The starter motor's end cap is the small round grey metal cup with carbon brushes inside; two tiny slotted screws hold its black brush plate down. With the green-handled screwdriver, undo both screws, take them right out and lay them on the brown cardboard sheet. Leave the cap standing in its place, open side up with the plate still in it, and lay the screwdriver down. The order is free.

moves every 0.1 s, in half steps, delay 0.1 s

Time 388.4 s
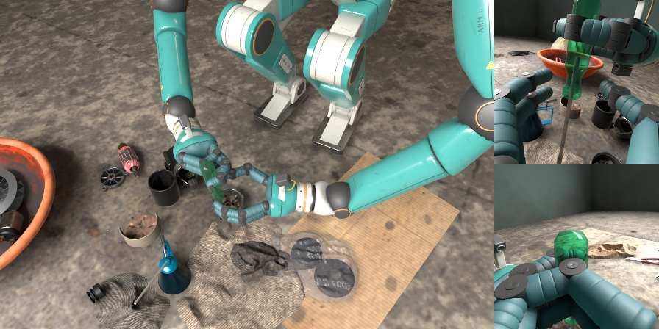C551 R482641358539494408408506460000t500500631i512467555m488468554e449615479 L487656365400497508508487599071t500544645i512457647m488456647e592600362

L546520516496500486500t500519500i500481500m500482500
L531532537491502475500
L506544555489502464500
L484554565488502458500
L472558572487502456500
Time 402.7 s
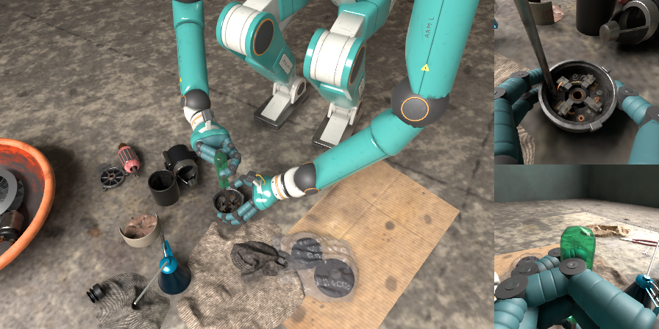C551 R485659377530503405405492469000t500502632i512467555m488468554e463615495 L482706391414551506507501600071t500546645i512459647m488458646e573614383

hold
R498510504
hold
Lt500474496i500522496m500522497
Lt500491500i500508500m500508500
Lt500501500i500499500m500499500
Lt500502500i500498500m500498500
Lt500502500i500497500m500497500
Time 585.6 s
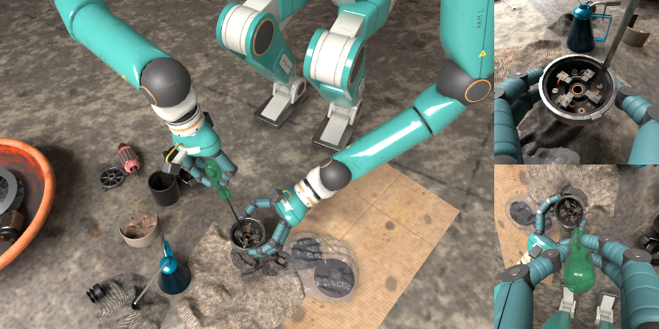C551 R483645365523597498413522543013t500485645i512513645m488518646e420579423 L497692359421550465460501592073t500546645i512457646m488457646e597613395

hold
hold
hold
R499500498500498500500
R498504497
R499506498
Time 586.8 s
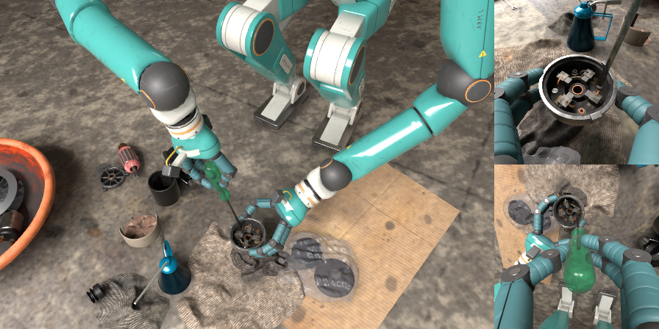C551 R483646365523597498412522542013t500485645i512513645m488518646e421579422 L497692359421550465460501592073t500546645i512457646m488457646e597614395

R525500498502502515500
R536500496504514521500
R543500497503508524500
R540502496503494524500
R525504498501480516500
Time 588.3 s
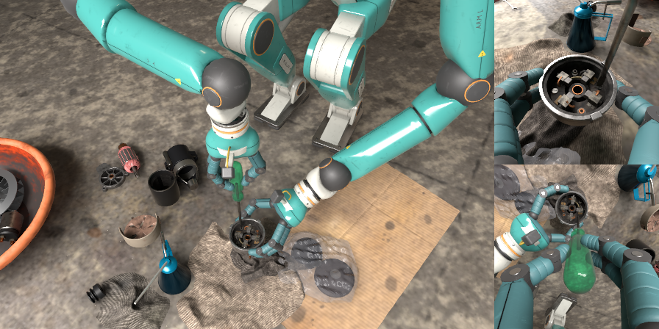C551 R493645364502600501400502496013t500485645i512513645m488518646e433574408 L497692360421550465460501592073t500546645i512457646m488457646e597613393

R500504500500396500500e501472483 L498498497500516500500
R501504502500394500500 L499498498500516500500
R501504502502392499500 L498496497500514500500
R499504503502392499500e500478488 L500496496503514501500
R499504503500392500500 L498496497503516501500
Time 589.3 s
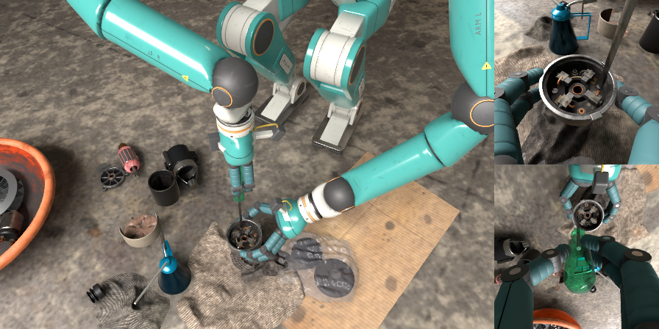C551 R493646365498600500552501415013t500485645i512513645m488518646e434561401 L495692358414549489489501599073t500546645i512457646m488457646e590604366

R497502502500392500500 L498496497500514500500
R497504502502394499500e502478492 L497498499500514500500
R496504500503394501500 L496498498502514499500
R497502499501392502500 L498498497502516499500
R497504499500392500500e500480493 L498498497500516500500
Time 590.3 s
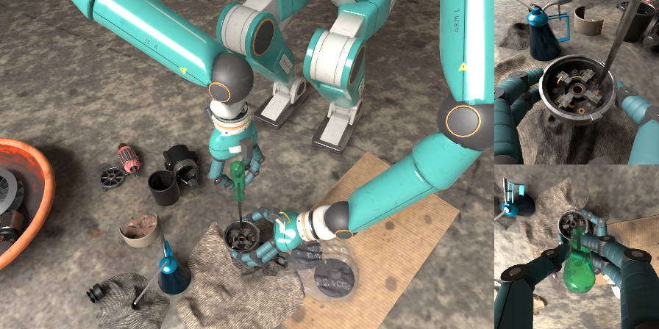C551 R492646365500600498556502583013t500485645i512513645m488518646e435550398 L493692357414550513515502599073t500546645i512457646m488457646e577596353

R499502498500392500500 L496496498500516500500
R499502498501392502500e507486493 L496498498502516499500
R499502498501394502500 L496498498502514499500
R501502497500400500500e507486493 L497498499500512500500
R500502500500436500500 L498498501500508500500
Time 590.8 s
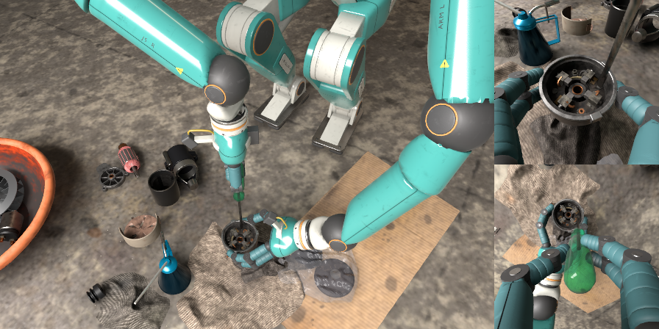C551 R492646365501600499471502596013t500485645i512513645m488518646e436546396 L492692357416550523528501596073t500546645i512457646m488457646e570595351

R500502500500476500500
R500496500 L502498499
R500490500
R500490500 L502498499
R500492500500508500500
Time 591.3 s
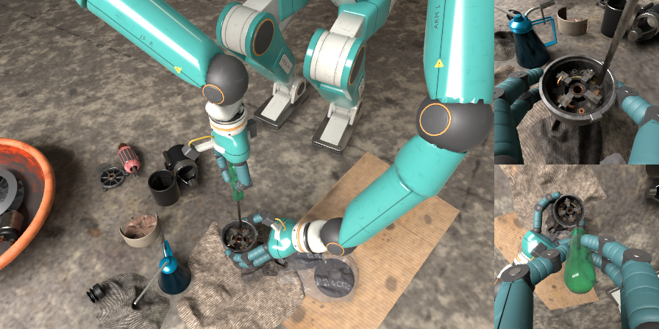C551 R492644365502600499453502588013t500485645i512513645m488518646e436545396 L492692357417550525530501595073t500546645i512457646m488457646e570594351

R500494500500546500500 L503500501500494500500
R499498503500584500500 L504500502500490500500
R499500503499602498500e494512506 L504500502500488500500
R498500501499608498500 L503500501500486500500
R499500503500608500500e494512506 L505500504500486500500
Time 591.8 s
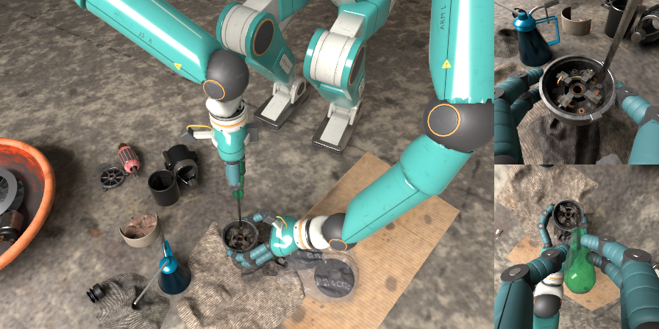C551 R492644365501600498524502597013t500485645i512513645m488518646e434547397 L493692358415550518521501598073t500546645i512457646m488457646e574595352

R499500503502608499500 L504500502500486500500
R498498501501606497500e493510504 L504500502500486500500
R497500502501606497500 L504500502500486500500
R497500502501608497500 L504498502500486500500
R497500502501608497500 L504498502500486500500
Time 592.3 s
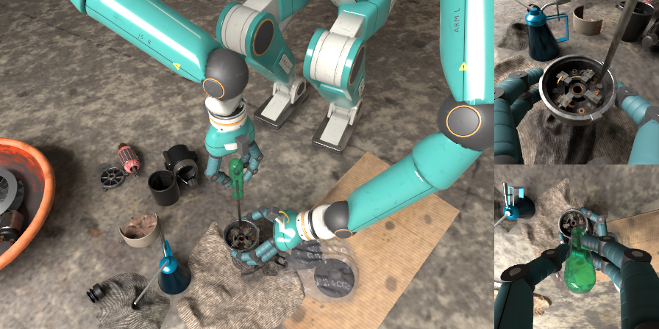C551 R492644366501600498591500541013t500485645i512513645m488518646e432551399 L493692358414550508509501600073t500546645i512457646m488457646e581598355

R498500501501606497500e494516509 L504500502501488502500
R497500499502606496500 L504500502501488502500
R496500500504608495500 L502498503500486500500
R496500500505608497500e492516510 L502498503500486500500
R496500500505606497500 L504500502500486500500
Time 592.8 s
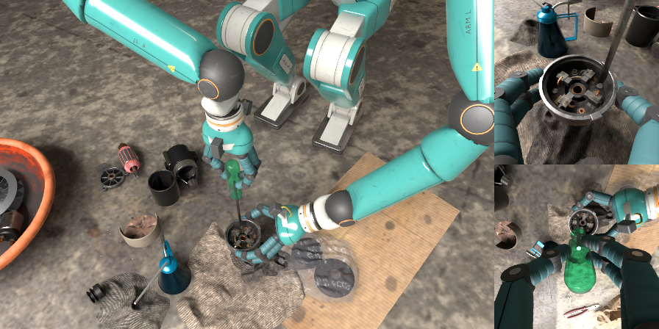C551 R491644366503600500583497444013t500485645i512513645m488518646e430556402 L494692358413550497497501600073t500546645i512457646m488457646e588601361

R494500499504606495500 L504500502500486500500
R493502500506606494500e487522517 L502498503498486501500
R493500500506606494500 L502498503498486501500
R493500500508608495500 L504500502500486500500
R491502501510608494500e486520519 L503500501500488500500
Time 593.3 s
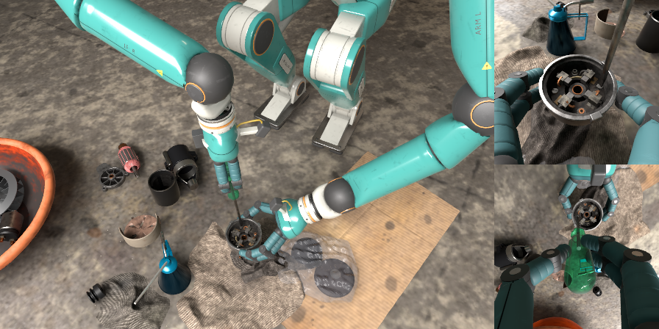C551 R489644366508600501497501400013t500485645i512513645m488518646e426563407 L495692359414550485484501599073t500546645i512457646m488457646e593606371

R490500499510606494500e486516519 L501498502500488500500
R490500499510606494500e485518521 L504500502500486500500
R488502500512606493500e484522524 L502500503501486502500
R487502499512606493500e484522527 L504500502500486500500
R487502499514604491500e486522526 L502498503500486500500
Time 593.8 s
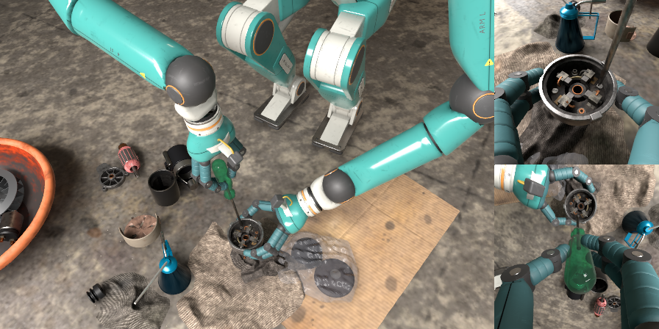C551 R486644365515599501415514450013t500485645i512513645m488518646e422568413 L496692359417550475472501596073t500546645i512457646m488457646e597610382

R487502501516604492500e487522527 L502498503500486500500
R485504502518606491500e486524530 L503500501498486501500
R485502502516598492500e487520527 L504500502498486501500
R491502501511560495500 L503500501
R498500501503522498500
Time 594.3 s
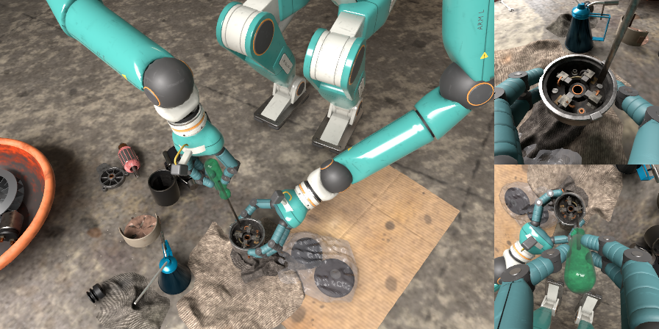C551 R483645365522597498412521542013t500485645i512513645m488518646e419573420 L497692359421550465460501592073t500546645i512457646m488457646e597613394

hold
R500498500500500500500
R506498498502500503500
R542496495505498523500
R572494490507496541500e593502422
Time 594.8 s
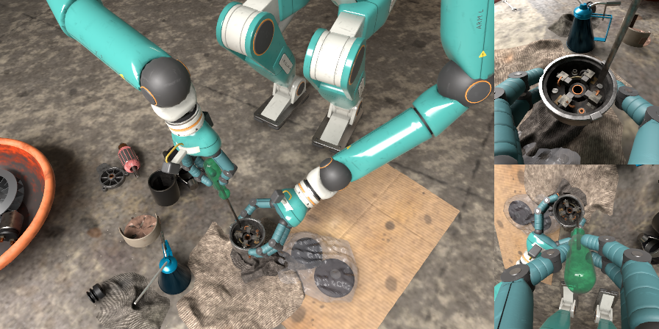C551 R484645365520598499412518544013t500485645i512513645m488518646e423573416 L497692359421549465460501592073t500546645i512457646m488457646e597613394

R554490492503498531500e575504446
R519492497500494512500
R502496499501462502500 L499498498500506500500
R503498498503426501500 L499500498500512500500
R504498495503410501500e509476480 L498500497500514500500
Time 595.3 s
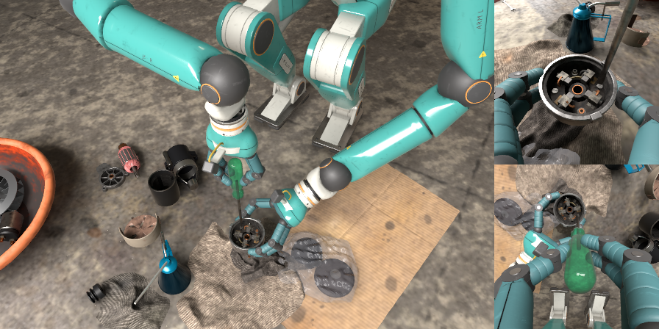C551 R493643364502600503403501524013t500485645i512513645m488518646e433572407 L496692359419549467463501593073t500546645i512457646m488457646e597612390

R506500494504408500500 L498500497502514499500
R506500491506408498500 L498500497502514499500
R508500490509408499500e524476475 L499500498500514500500
R509502487512408500500e531476474 L498498497500514500500
R509502485513408499500e536482475 L498498497500514500500
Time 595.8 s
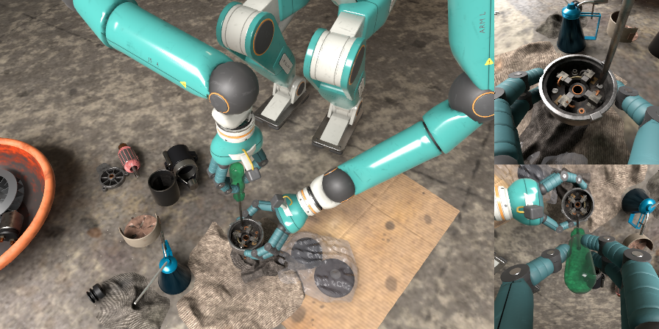C551 R495644362497600508419503442013t500485645i512513645m488518646e439566401 L496692359416550478475501597073t500546645i512457646m488457646e595608376

R508502483514408496500e541486474 L498500497500514500500
R509502480516408495500e544488477 L498500497500514500500
R511502476519408493500e554490477 L498500497500514500500
R510504479519414493500 L496500498500514500500
R508502486511446495500
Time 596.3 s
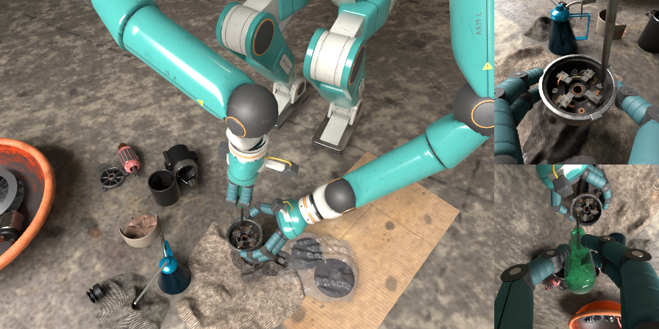C551 R497645357491598518491517402013t500485645i512513645m488518646e452563395 L495692358414549489488501599073t500546645i512457646m488457646e590603365

hold
hold
R500500500500500500500
hold
hold
R500502500
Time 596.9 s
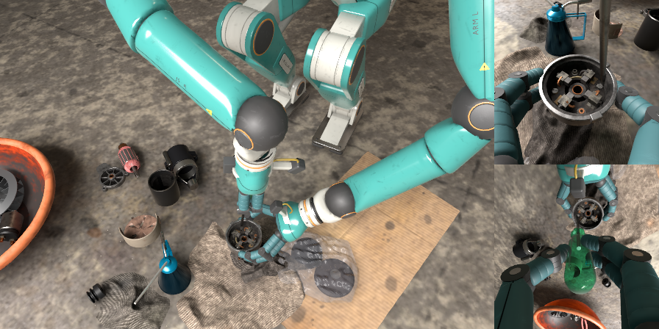C551 R498645356489597520507521402013t500485645i512513645m488518646e454563395 L495692358414550491490501600073t500546645i512457646m488457646e590603365

R499504498500498500500
R501506497
R501506497
R500504500
hold
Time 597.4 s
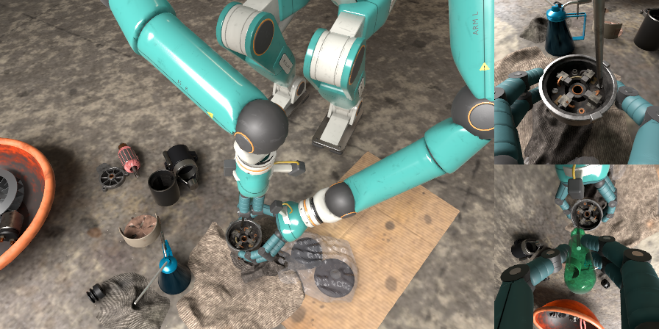C551 R498646356489597520508521403013t500485645i512513645m488518646e455564395 L495692358414550491490501600073t500546645i512457646m488457646e590603365

hold
hold
R498498501
R498496501
hold
hold
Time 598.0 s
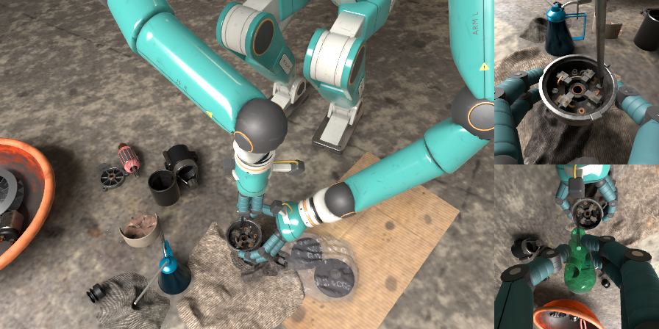C551 R497646356489597520508521403013t500485645i512513645m488518646e454564395 L495692358414549491490501600073t500546645i512457646m488457646e590603365

R500502500
R500506500
hold
L500498500
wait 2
R501502497
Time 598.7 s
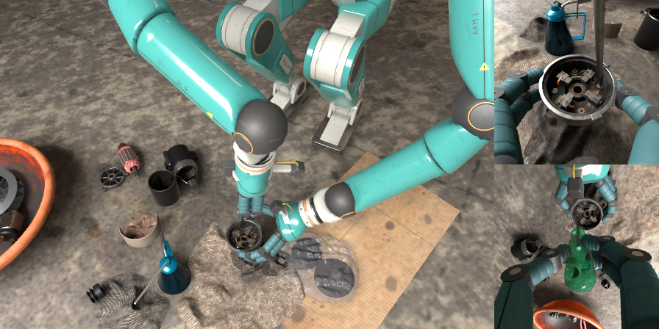C551 R497647356489597520508521403013t500485645i512513645m488518646e455564395 L495692358414550491490501600073t500546645i512457646m488457646e590603365

R501502494
R501502494
R502502496
hold
R502500499
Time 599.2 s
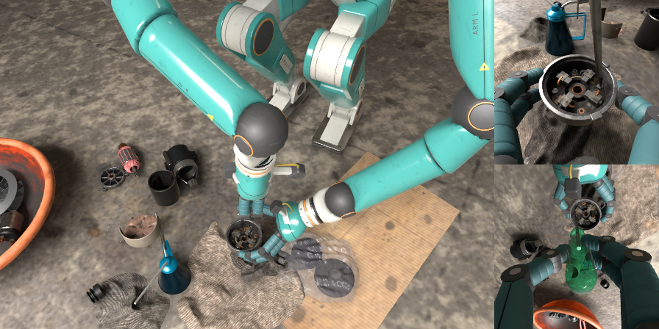C551 R498647355489597520508521403013t500485645i512513645m488518646e456564395 L495692358414550491490501599073t500546645i512457646m488457646e590603365

hold
hold
R499500503499494498500
R497500507495492496500
R490498521487504494500
R482498535480514494500
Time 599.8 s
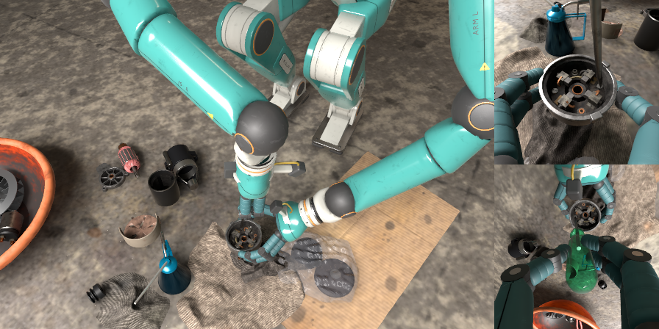C551 R498647356490598517511518402013t500486645i512513646m488518646e450564396 L495692358414550491490501600073t500546645i512457646m488457646e590603365

R478500544477508491500e410494531
R479502546479494490500
R485502533489478493500i500482492m500472486
R494504513496468498500
R499504503500462500500
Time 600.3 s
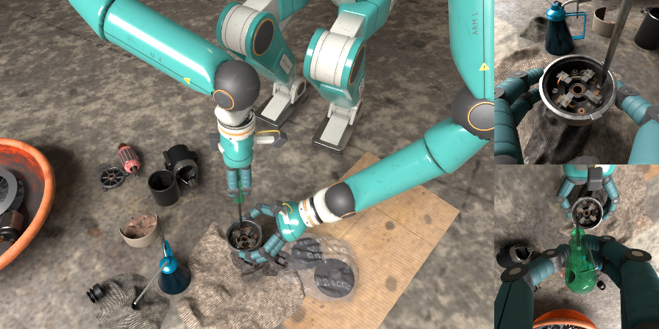C551 R493646365497600501520501402013t500486645i512513645m488518646e434562402 L495692358414550491490502600073t500546645i512457646m488457646e590603365

R498504501503460501500
R498504501503460501500
R500504500500464500500
R500504500500478500500
R498504501
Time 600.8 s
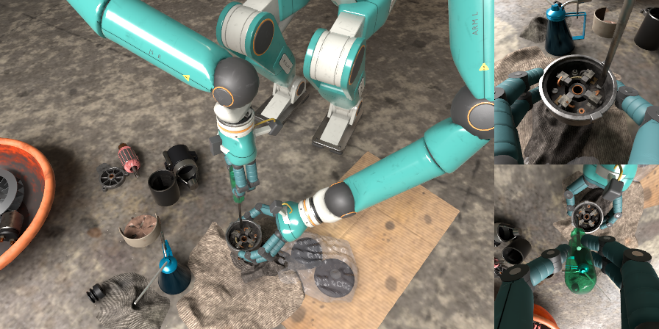C551 R493646365497600500549501413013t500486645i512513645m488518646e434561401 L495692358414550491490502599073t500546645i512457646m488457646e590603365

hold
hold
R497504502500456500500e501488494 L499496498502506499500
R497504502500414500500 L499496498502512499500
R497504502500398500500 L498496497501514502500
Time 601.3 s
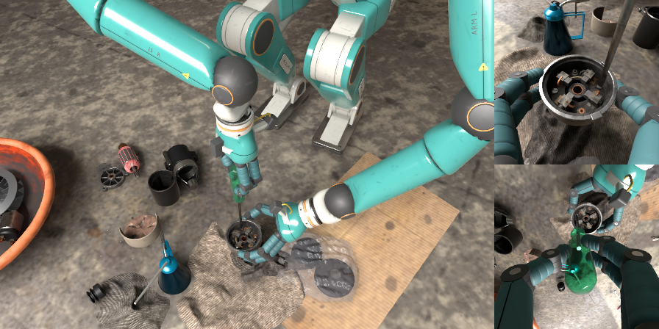C551 R493646365498600499574501433013t500486645i512513645m488518646e434559401 L495692358414550494494501600073t500546645i512457646m488457646e588602362

R497504502501396502500e500478493 L498498497501514502500
R496504500501396502500 L498498497500514500500
R496504498501396502500 L498496497500512500500
R496504498501396502500e502478492 L499498498502512499500
R496504498501396502500 L497498499502514499500
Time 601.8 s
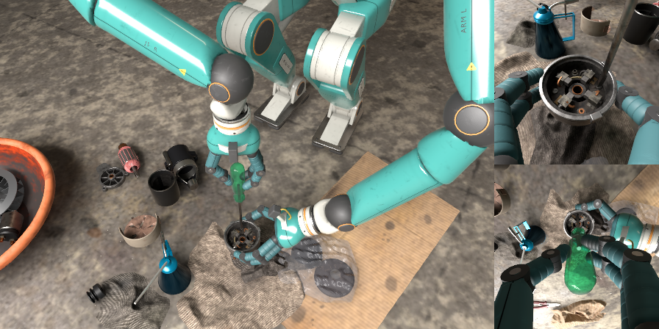C551 R492646365500600497597501523013t500485645i512513645m488518646e434553399 L494692358413550505507502600073t500546645i512457646m488457646e582598356

R496502498501394502500 L496496498500514500500
R496502498501394502500e506486494 L496496498500514500500
R498504497501396502500 L499498498502514499500
R500504496500396500500e509486492 L499498498503514501500
R500504496500396500500 L497498499501512502500
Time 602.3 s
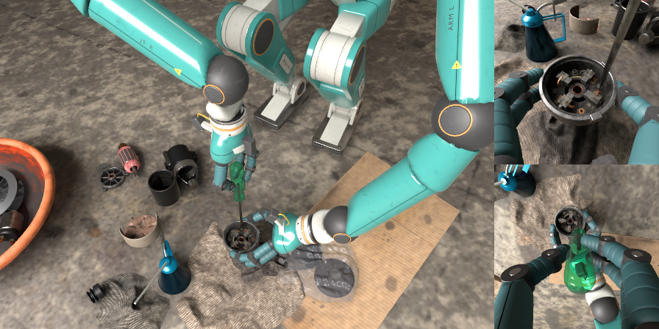C551 R492646365502600498536501593013t500485645i512513645m488518646e434549398 L493692357415550516520501598073t500546645i512457646m488457646e575596352

R501502497500396500500 L494496499500512500500
R501502497500396500500e510492494 L496496498502514499500
R501502497498402501500 L496498498502512499500
R501504497498438501500 L498498501500508500500
hold
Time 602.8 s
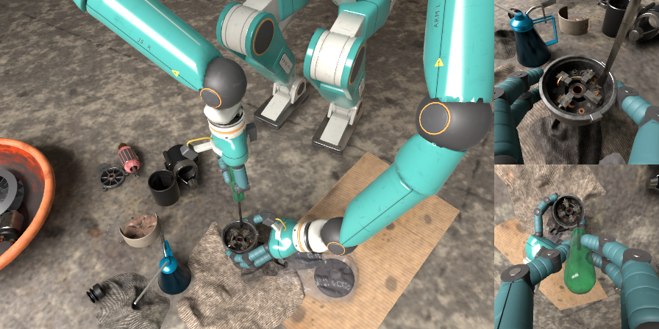C551 R492646364503600500455501589013t500485645i512513645m488518646e436547396 L492692357417550525530502595073t500546645i512457646m488457646e569594351

R502496499
R500490500
R499490498
R501492497500506500500
R500494500500544500500e499494498 L503500501502494499500
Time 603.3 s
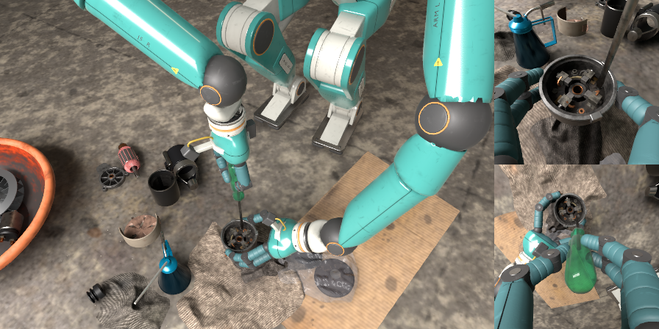C551 R492644364503600500459501591013t500485645i512513645m488518646e436546396 L492692357417550525530501596073t500546645i512457646m488457646e569594351

R498498501500584500500 L506500501502488499500
R497500502500604500500 L506500501500486500500
R497500502499608498500e492508505 L503500501498486501500
R498500504499608498500 L504500502500486500500
R498500504502606499500 L502500503500488500500
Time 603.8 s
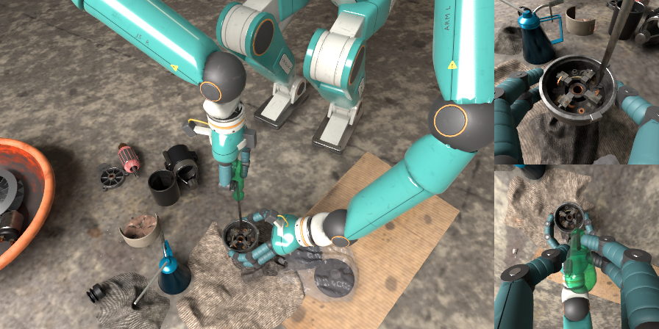C551 R492644364503600497543501590013t500485645i512513645m488518646e433547398 L493692358415550515518501598073t500546645i512457646m488457646e576596352

R498500504502606499500 L504498502500488500500
R497500502501608497500e493512507 L504500502500486500500
R498500504501608497500 L504500502500486500500
R498500501501608497500 L502498503500486500500
R498500501502608496500 L504498502500486500500
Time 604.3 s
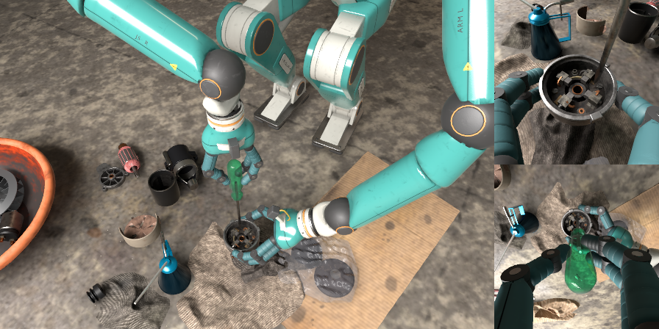C551 R491644365502600497599499512013t500485645i512513645m488518646e431552400 L494692358413550504506501600073t500546645i512457646m488457646e583598356

R497500502502608496500e494516509 L504500502500486500500
R497500502503606498500 L504500502501486502500
R497498499502606496500 L504500502501486502500
R496500500504608495500e490522514 L502498503500486500500
R496500500506606494500 L502498503498488501500
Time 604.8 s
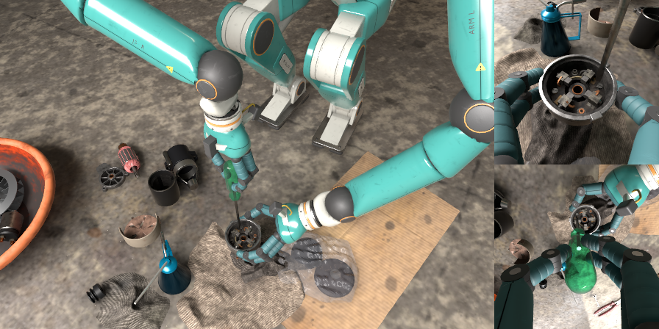C551 R490644365503600499563497422013t500485645i512513645m488518646e429557403 L495692358414550493493501600073t500546645i512457646m488457646e589602363

R493500500506606494500 L504500502498488501500
R493502500507608496500e491522515 L504500502500486500500
R494500499508606495500 L502498503500486500500
R493500500507606493500e489518516 L504498502500486500500
R490502499510606494500 L502498503500486500500
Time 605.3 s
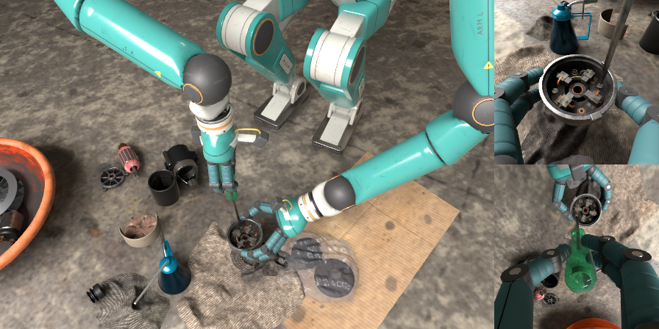C551 R488644365508600501468503405013t500485645i512513645m488518646e426563408 L495692359415550482480501598073t500546645i512457646m488457646e594607373

R490500499512606493500 L504500502500486500500
R490502499512606493500e485520521 L501500502500486500500
R487502499512606493500e485518521 L503500501500486500500
R487500499514606491500e484520524 L504498502498486501500
R487502501516606492500e487522527 L504500502498486501500e503512538
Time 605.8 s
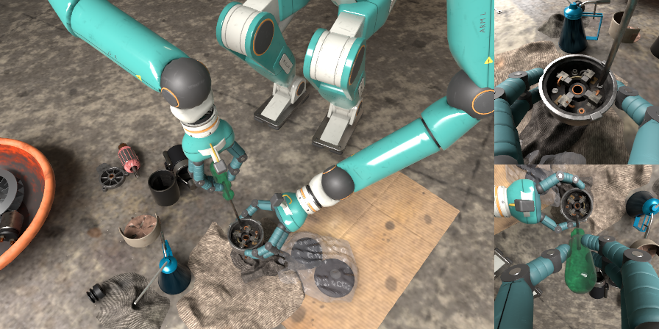C551 R485645365518598501402518487013t500485645i512513645m488518646e422569414 L496692359418550470467501594073t500546645i512457646m488457646e597611386

R486502500518604491500e487522527 L502500503500488500500
R486504500516598492500e487520527 L501500502500488500500
R491502501511562495500
L502498499500496500500
L502498499
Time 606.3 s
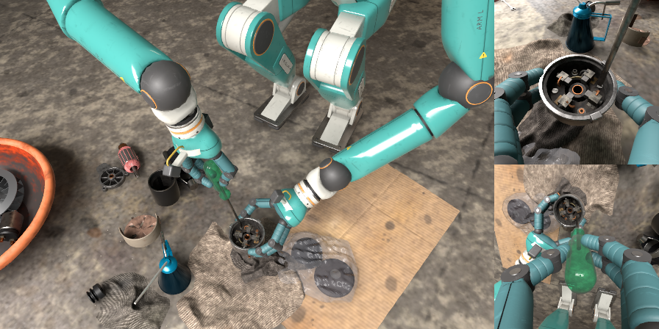C551 R483645365523597500412520544013t500485645i512513645m488518646e420573419 L497692359421550465460502592073t500546645i512457646m488457646e597613394

hold
hold
R501500497500494500500
R501500497498488501500
R499502498
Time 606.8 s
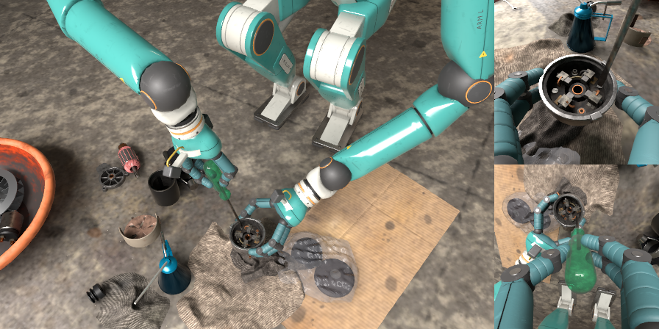C551 R483645365522598500410520539013t500485645i512513645m488518646e420573418 L497692359421550464460501592073t500546645i512457646m488457646e597613394

R500506500
hold
hold
hold
R496502500
R493502500
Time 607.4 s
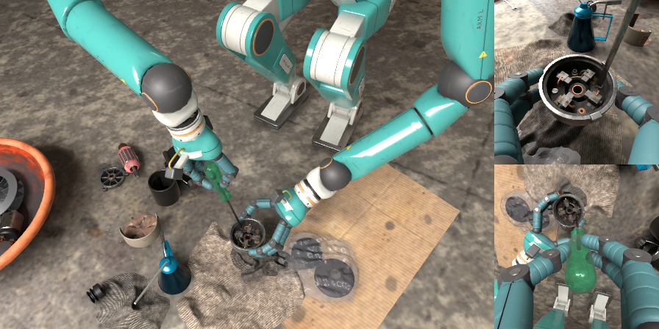C551 R483646365522598500410520539013t500486645i512513645m488518646e420573419 L497692359421550464460502592073t500546645i512457646m488457646e597613394

R493502500
R496502500
hold
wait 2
R497500499
R496500500
